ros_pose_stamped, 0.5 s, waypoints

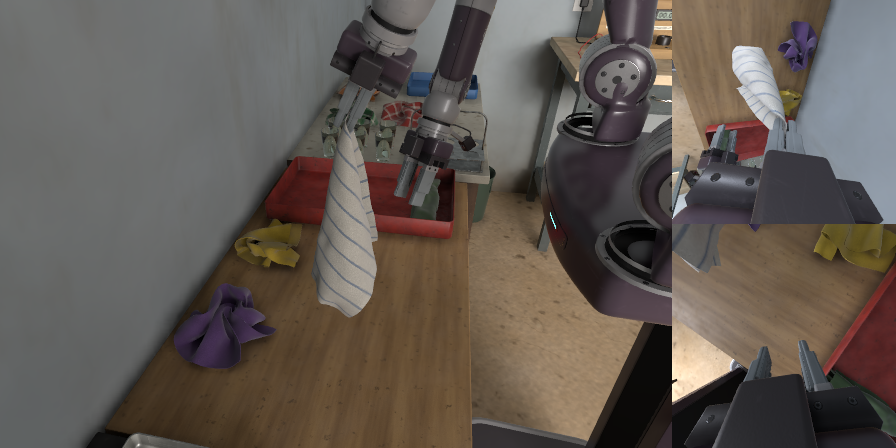R 376 -151 946, 24 35 -91, 69 -72 -10, 41. L 452 60 1178, 41 -14 -90, 91 3 41, 6. Base. Camera 297 685 1419, 23 -81 -55, -97 -26 -2
right_pose: {position: {x: 0.3758, y: -0.1509, z: 0.9458}, orientation: {x: -0.909, y: -0.356, z: -0.177, w: 0.122}}
right_gripper: {position: 0.0408}
left_pose: {position: {x: 0.4523, y: 0.0602, z: 1.1783}, orientation: {x: 0.690, y: 0.689, z: 0.099, w: 0.200}}
left_gripper: {position: 0.0063}
base: {forward: 0.0000, left: 0.0000, turn_left: 0.000}

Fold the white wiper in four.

right_pose: {position: {x: 0.3806, y: -0.1455, z: 0.9438}, orientation: {x: -0.957, y: -0.276, z: -0.073, w: 0.053}}
right_gripper: {position: 0.0361}
left_pose: {position: {x: 0.4531, y: 0.0602, z: 1.1776}, orientation: {x: 0.690, y: 0.689, z: 0.098, w: 0.200}}
left_gripper: {position: 0.0072}
base: {forward: 0.0001, left: 0.0008, turn_left: 0.000}
